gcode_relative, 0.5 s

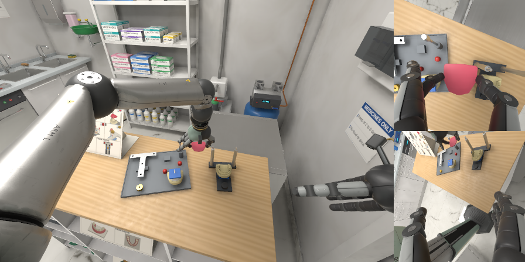R 392 -187 364, 20 64 -74, 42 -74 -52, 126, tips 0 -75 145, 23 74 147, 0 74 147, -23 74 147. L 677 147 171, 26 11 -96, 28 -96 -3, 60, tips 0 41 145, 23 -84 143, 0 -37 147, -23 -88 141. Base. Camera 139 19 695, 76 19 -62, 24 -97 0

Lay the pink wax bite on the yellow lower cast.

T1 G91 G1 X-0.1 Y-0.7 Z-0.1
T2 G91 G1 X-11.1 Y-108.6 Z-20.8 A-0.4 B-0.3 C-3.8 S44.9
